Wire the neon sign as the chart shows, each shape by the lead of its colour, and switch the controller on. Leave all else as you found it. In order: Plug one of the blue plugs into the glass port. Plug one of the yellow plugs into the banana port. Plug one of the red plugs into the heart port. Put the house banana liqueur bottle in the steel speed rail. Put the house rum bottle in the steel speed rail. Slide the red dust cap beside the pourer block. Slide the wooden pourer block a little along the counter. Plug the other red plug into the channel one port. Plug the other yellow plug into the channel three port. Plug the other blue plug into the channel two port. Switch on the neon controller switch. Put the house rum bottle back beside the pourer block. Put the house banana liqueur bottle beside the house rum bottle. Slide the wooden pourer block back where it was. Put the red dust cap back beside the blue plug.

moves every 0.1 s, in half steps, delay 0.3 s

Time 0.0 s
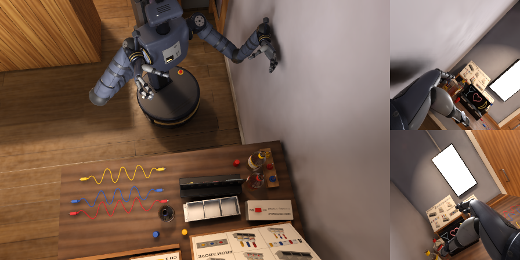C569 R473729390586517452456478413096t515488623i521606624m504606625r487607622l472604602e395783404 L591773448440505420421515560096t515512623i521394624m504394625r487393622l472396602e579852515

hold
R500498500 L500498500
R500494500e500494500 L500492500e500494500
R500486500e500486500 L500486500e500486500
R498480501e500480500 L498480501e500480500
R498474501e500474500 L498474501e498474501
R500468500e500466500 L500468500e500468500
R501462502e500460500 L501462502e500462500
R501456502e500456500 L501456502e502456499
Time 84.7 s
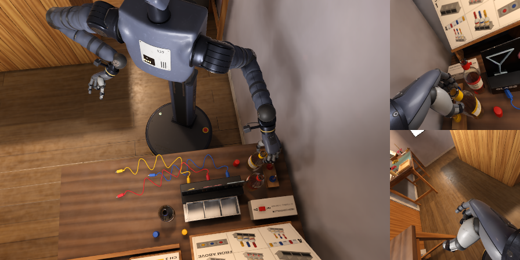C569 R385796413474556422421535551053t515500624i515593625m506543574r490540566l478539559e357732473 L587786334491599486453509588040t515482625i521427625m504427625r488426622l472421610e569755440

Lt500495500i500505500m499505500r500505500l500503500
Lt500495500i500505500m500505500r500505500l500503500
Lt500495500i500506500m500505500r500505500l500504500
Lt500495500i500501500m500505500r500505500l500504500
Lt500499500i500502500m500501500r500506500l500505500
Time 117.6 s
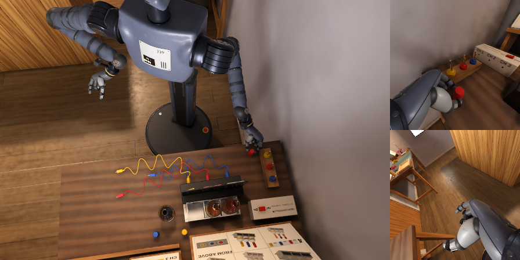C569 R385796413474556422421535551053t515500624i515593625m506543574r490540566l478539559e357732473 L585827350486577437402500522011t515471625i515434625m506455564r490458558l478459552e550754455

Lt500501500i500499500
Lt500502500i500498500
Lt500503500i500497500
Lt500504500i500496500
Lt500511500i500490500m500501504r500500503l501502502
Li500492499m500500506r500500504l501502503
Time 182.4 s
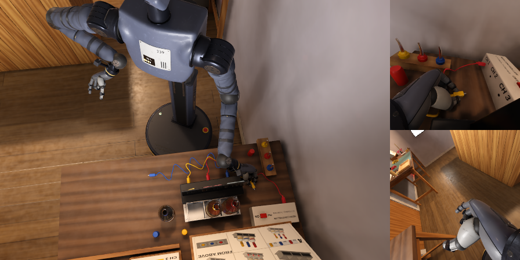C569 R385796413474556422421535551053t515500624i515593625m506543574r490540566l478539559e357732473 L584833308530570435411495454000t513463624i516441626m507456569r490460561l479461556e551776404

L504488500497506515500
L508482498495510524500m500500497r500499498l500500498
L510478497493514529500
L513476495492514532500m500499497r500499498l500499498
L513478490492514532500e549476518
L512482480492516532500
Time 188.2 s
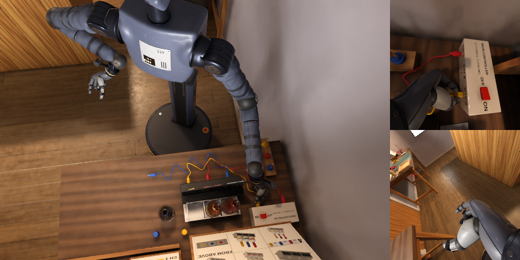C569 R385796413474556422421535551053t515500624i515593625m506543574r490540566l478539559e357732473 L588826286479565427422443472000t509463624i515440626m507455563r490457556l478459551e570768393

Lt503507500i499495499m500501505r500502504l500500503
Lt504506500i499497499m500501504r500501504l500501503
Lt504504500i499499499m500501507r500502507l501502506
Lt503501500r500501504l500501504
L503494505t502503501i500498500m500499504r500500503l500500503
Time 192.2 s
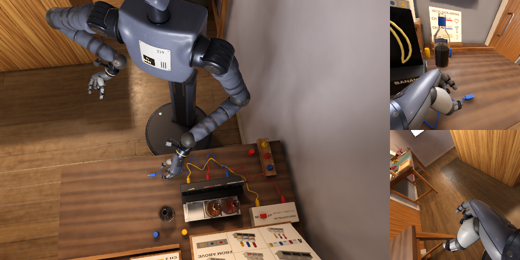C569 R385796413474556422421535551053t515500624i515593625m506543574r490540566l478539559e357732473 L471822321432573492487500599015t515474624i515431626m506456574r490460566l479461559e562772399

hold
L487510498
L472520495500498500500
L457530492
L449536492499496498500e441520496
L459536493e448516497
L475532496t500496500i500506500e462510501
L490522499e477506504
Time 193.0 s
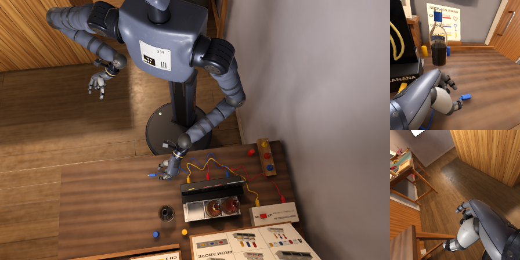C569 R385796413474556422421535551053t515500624i515593625m506543574r490540566l478539559e357732473 L466826320432573491487500599015t515474624i515431626m506456574r490460566l479461559e556774399

L499512498t500496500i500507499
Lt500496500i500507499
L500502500t500496500
Lt500496500i501504500
Lt500500499i500499500
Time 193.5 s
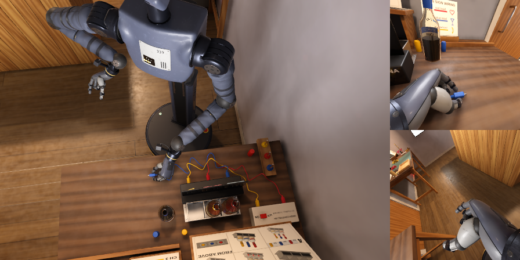C569 R385796413474557422421535551053t515500624i515593625m506543574r490540566l478539559e357732473 L459833319433573490485500599009t515471624i515437626m506456574r490460566l479461559e547777399

Lt501490497i502510497m500500499r500500499l500500499
Lt502479492i504521491m500500497r500500497l500500497
Lt503472489i505527487
Lm500500497r500500497l501500497
Lt505474489i499526486m500500497r500500497
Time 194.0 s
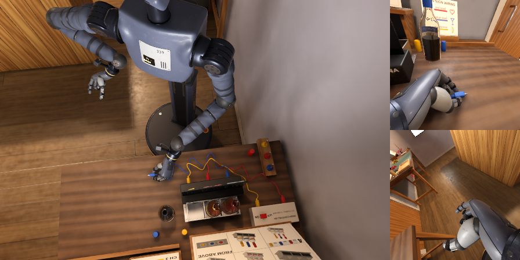C569 R385796413474556422421535551053t515500624i515593625m506543574r490540566l478539559e357732473 L459834319433573490485500599003t515467624i517442625m506456574r490460566l479461559e547777399

Lt507473489m500500497l501499498
Li504526487m500500497r500500497l500500498
L500500500t503486496i501514495m500500499r500500499l500500499
L500498500t499500500i499500500m500500502r500500501l500501501
Lt499502500i500499500
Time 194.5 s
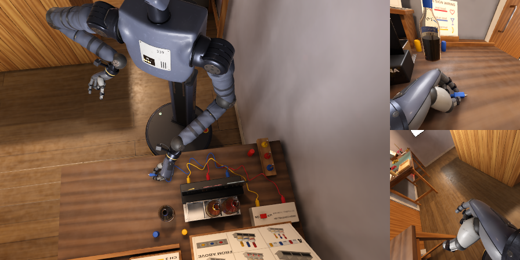C569 R385796413474556422421535551053t515500624i515593625m506543574r490540566l478539559e357732473 L459833319433573490485500599001t514466624i518443625m506456569r490460561l479460555e547777399

Lt500502500i500498500
Lt500503499i500497499
Lt500503500
Lt500502500
Lt501501501i499497501m500500502r500500502l500500502
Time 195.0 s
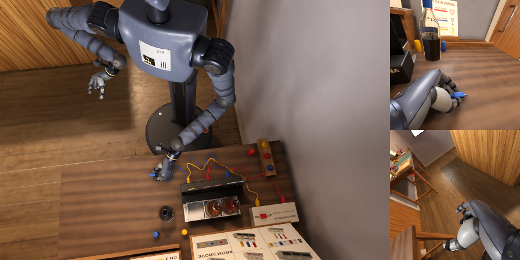C569 R385796413474556422421535551053t515500624i515593625m506543574r490540566l478539559e357732473 L459833319433573490485500599005t513469624i517441625m506456570r490460562l479461555e547777399

Li499497501l500500503
Lt502495501i499502501m500500504r500499504l500500504
Lt502494500i500504500
Lt501494500i500506500
Lt500494500i500506500
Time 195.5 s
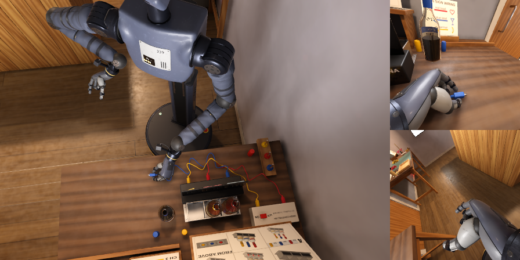C569 R385796413474556422421535551053t515500624i515593625m506543574r490540566l478539559e357732473 L459833319433573490485500599010t514471624i516436625m506456572r490460564l479461558e547777399

Lt501494498i501506498
Lt502483493i503516493m500500497r500500498l500500498
L500500500t503473488i505526487r500500497l501500497
Lt503471487i505527487m500500497
Lm500500497r500500497l501499497
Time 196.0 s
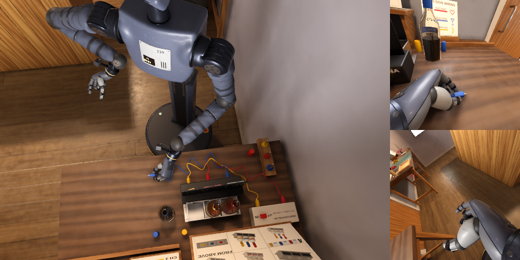C569 R385796413474556422421535551053t515500624i515593625m506543574r490540566l478539559e357732473 L459833319433573490485500599002t515466625i516441626m506456574r490459566l478461560e547777399

Li505527487m500500497r500500497
Lm500500497r500500497l500500498
Lt504472488m500500497r500500497l500500498
hold
Lm500500497r500499497l500499498
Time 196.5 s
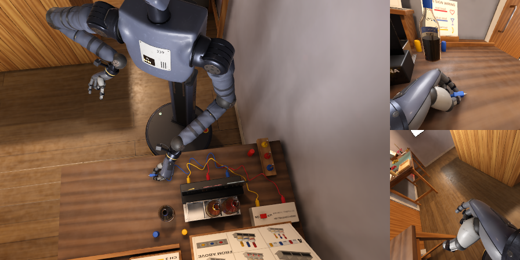C569 R385796413474556422421535551053t515500624i515593625m506543574r490540566l478539559e357732473 L459833319433573490485500599000t514464624i516442625m506456569r490459561l479460555e547777399

hold
Lm500500497l500499498
Lm500500497r499499499
L500490500
L500472500
L509446500501496502500m500499500r500499499l500499499
L523424501502488503500
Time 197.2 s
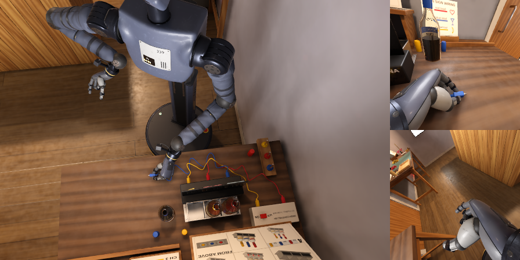C569 R385796413474557422421535551053t515500624i515593625m506543574r490540566l478539559e357732473 L459832319433573490485500599001t514464624i516442625m507456563r490458557l478459551e547777399

L548412503505476504500e530490534
L571410504507464508500
L588414506508454510500
L597424505508450510500
L606434505509446511500e496488571
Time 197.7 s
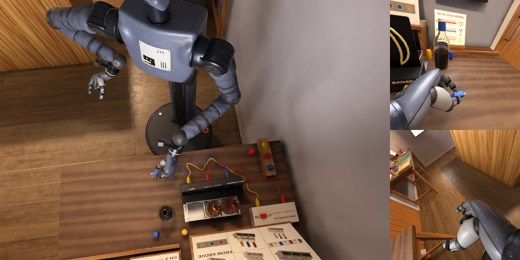C569 R385796413474557422421535551053t515500624i515593625m506543574r490540566l478539559e357732473 L467815319433572483473497596001t514464624i516442625m507455563r490457556l478458550e552775403

L610446505510444510500e512484550
L615458505510442510500e509484541
L617466504510440513500e517484530
L619470504510440513500e511488524
L620472506510442510500e505492518
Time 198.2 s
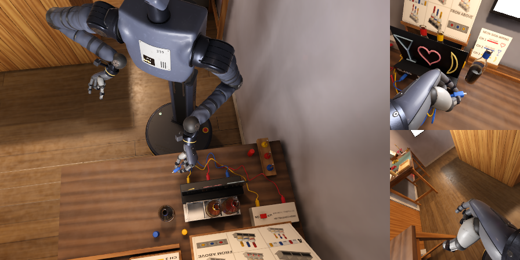C569 R385796413474556422421535551053t515500624i515593625m506543574r490540566l478539559e357732473 L498795320442568455429484568001t514464624i516442625m507455563r490457556l478458550e556771423

L620478506510444510500e503494514
L619482504509450509500e502494512
L619488504507456508500e505492513
L616496506506462506500t505472488e511490512
L614502507506470506500e518486513
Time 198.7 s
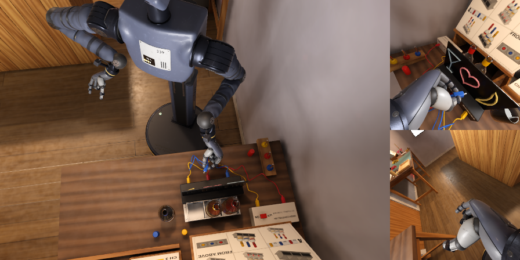C569 R385796413474556422421535551053t515500624i515593625m506543574r490540566l478539559e357732473 L527789320461567438408471527001t514464624i516442625m507455563r490457556l478458550e558768427

L611506507505476504500e526482513
L604508506504480503500e525482511
L592508506503482501500e521484509
L572508506503486501500e517488506
L548506503501492502500
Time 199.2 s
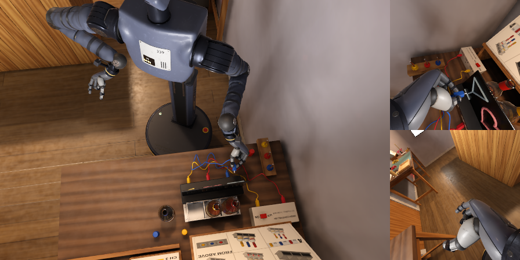C569 R385796413474556422421535551053t515500624i515593625m506543574r490540566l478539559e357732473 L558788322476569432406465498001t515464624i516442625m507455563r490457556l478458550e563765431

L528504501501496502500
hold
L503500501501498497500
hold
hold
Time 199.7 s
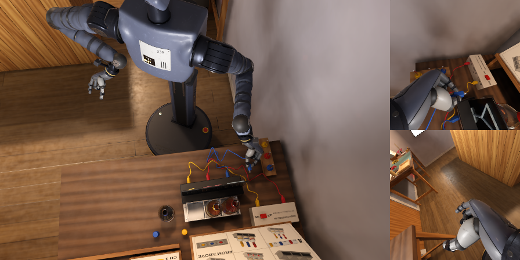C569 R385796413474556422421535551053t515500624i515593625m506543574r490540566l478539559e357732473 L573790323480570431407464490001t515464624i516442625m507455563r490457556l478458550e567762432

hold
L517504490501498502500
L538508479501496502500
L556516464501492502500e522502465
L565524452501490502500e524504452
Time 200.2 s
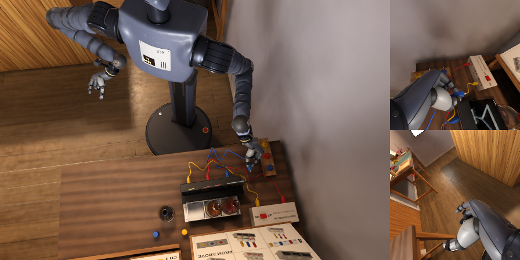C569 R385796413474556422421535551053t515500624i515593625m506543574r490540566l478539559e357732473 L574790323482570431407465489001t515464624i516442625m507455563r490457556l478458550e567762432

L564528442501492502500e521508443
L556532437501494502500e517512436
L548538434501494502500e511512434
L543546437500494500500e507510434
L538556445
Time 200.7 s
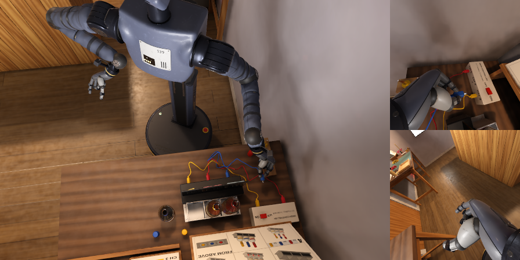C569 R385796413474556422421535551053t515500624i515593625m506543574r490540566l478539559e357732473 L589796311485570431409463482001t515464624i516442625m507455563r490457556l478458550e572763421

L533568456500498500500
L530574472
L527576483e493506472
L517566490
L510550494
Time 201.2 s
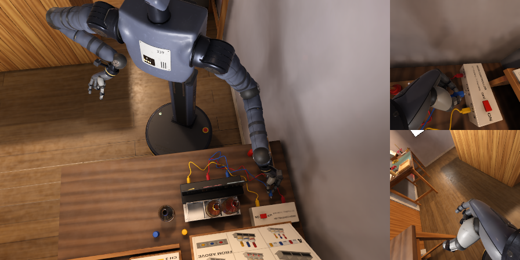C569 R385796413474557422421535551053t515500624i515593625m506543574r490540566l478539559e357732473 L601813295487570430410462479001t515464624i516442625m507455563r490457556l478458550e572767403

L503536498
L500524500
L498514501
hold
L500500500
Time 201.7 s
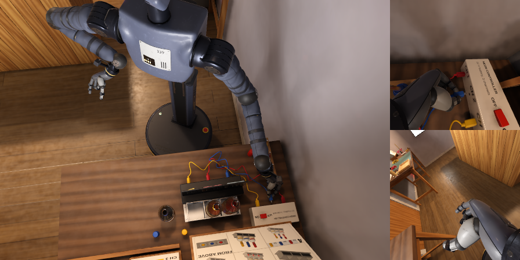C569 R385796413474557422421535551053t515500624i515593625m506543574r490540566l478539559e357732473 L604826293487570430410462479001t515464624i516442625m507455563r490457556l478458550e570768399

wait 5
L500498496
L500498488502502499500
L499500487
L499500489501502502500
hold
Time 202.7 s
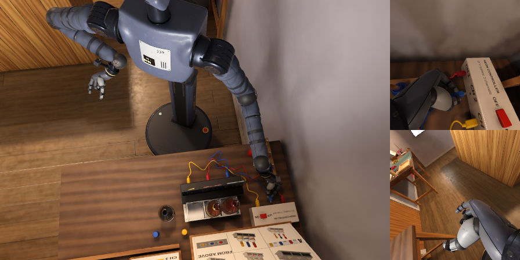C569 R385796413474556422421535551053t515500624i515593625m506543574r490540566l478539559e357732473 L604826293487570430410462479001t515464624i516442625m507455563r490457556l478458550e570768398

hold
hold
L500500496
L500500491
hold
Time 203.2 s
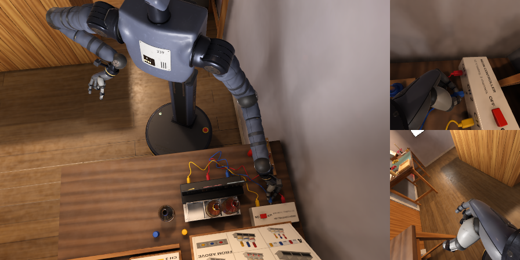C569 R385796413474557422421535551053t515500624i515593625m506543574r490540566l478539559e357732473 L603826291485571431410462480001t515464624i516442625m507455563r490457556l478458550e570768396

hold
hold
L501498490
L502498483
L501498477
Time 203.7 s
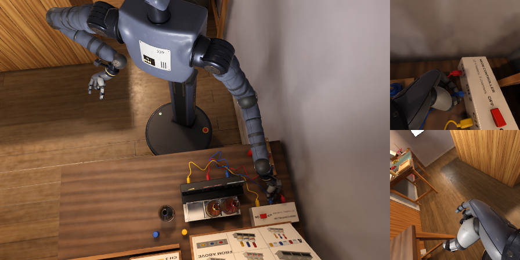C569 R385796413474556422421535551053t515500624i515593625m506543574r490540566l478539559e357732473 L603826290486571431410462480001t515464624i516442625m507455563r490457556l478458550e570768395

L501500472
hold
L499500482
hold
R501500497 L497498483
